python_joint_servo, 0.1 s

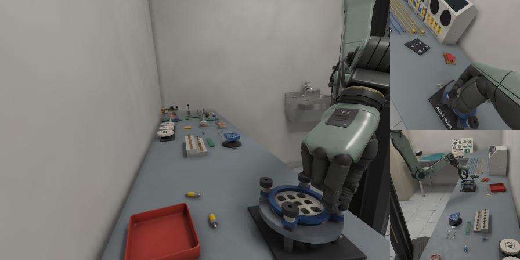R joints -28 9 98 -18 -75 29, 590 220 98, 0 -1 -100, 100 -3 0, 10, tips 19 35 149, 21 75 150, 8 54 77, -14 50 68. Torso joints 748. Camera 929 355 317, -44 -86 -25, -88 48 -8
arm.servo_j([-0.490, 0.158, 1.704, -0.320, -1.303, 0.512])
arm.gripper.move(0.010)
arm.move_thumb(0.019, 0.035, 0.149)
arm.move_index(0.021, 0.075, 0.150)
arm.move_middle(0.008, 0.054, 0.077)
arm.move_ring(-0.014, 0.050, 0.068)
torso.move(0.748)

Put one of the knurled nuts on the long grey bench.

arm.servo_j([-0.416, 0.141, 1.724, -0.122, -1.233, 0.195])
arm.gripper.move(0.000)
arm.move_thumb(0.021, 0.047, 0.146)
arm.move_index(0.023, 0.063, 0.147)
arm.move_middle(0.008, 0.054, 0.076)
arm.move_ring(-0.014, 0.051, 0.068)
